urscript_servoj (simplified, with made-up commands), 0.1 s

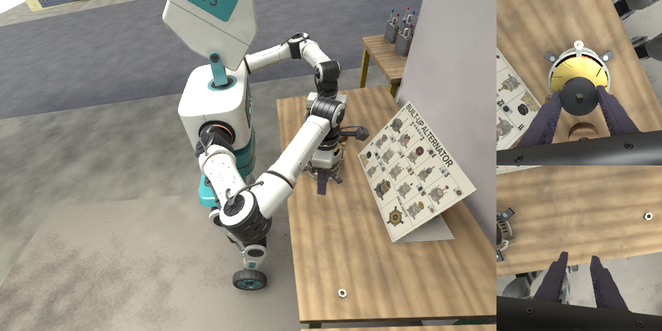R joints 121 68 -98 119 -70 102 69, 359 -300 249, 0 0 -100, -29 -96 0, 37. L joints 99 12 -86 93 -81 96 -30, 415 -6 192, 0 0 -100, -93 36 0, 57. Torso joints 396. Base. Camera 257 -817 887, -14 69 -71, 99 3 -16
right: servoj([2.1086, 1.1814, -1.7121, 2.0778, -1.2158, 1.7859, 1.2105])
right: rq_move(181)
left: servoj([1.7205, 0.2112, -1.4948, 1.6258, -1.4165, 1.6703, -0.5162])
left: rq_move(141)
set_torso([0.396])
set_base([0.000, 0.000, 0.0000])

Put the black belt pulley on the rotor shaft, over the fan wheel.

left: servoj([1.6940, 0.2151, -1.5136, 1.6391, -1.4432, 1.6457, -0.5113])
left: rq_move(161)
set_base([0.000, 0.000, -0.0002])
